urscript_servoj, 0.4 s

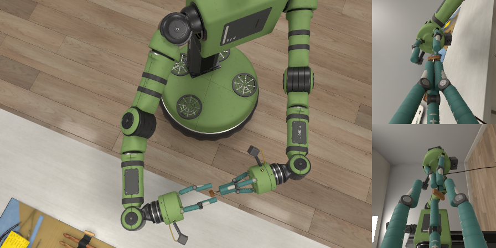R joints 61 46 -34 39 144 -102 155, 558 -301 162, 11 99 3, 49 -2 -87, 42. L joints 66 -19 -26 33 -79 66 -110, 556 -260 156, -11 -99 -3, -86 11 -50, 2. Torso joints 534. Camera 559 -385 1105, -23 10 -97, 38 92 1
servoj([1.0632, 0.7978, -0.5896, 0.6740, 2.5077, -1.7836, 2.7066]) # right
rq_move(151) # right
servoj([1.1451, -0.3330, -0.4619, 0.5764, -1.3821, 1.1550, -1.9203]) # left
rq_move(249) # left
set_torso([0.534])

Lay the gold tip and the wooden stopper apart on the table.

servoj([1.0648, 0.7995, -0.5889, 0.6736, 2.5081, -1.7856, 2.7085]) # right
rq_move(239) # right
rq_move(255) # left
